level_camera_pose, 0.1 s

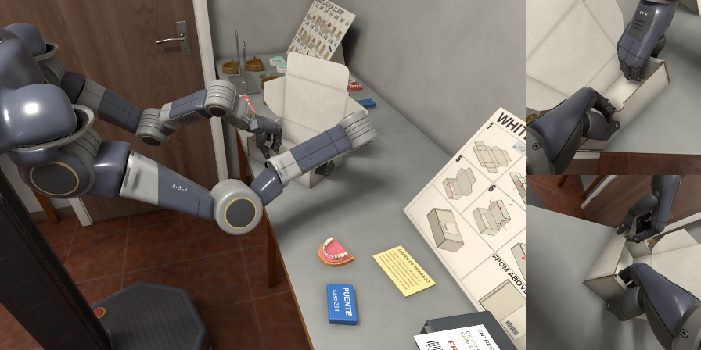R 145 573 733, 24 94 25, -71 0 70, 17, tips 14 34 123, 20 66 125, 4 66 124, -13 65 121, -28 66 109. L 1 546 781, 5 100 3, -83 5 -56, 0, tips 14 -40 124, 21 -54 125, 6 -50 124, -11 -43 56, -22 -42 51. Base. Camera 598, -2 62 78, 100 3 0
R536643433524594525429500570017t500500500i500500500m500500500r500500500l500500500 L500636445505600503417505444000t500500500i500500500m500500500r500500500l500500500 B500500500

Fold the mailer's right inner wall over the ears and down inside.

R537644433524594525429500570000t505533484i500481494m500492497r500496499 L500638445504600503417505444000t498465480i499517492m498517489l501500500
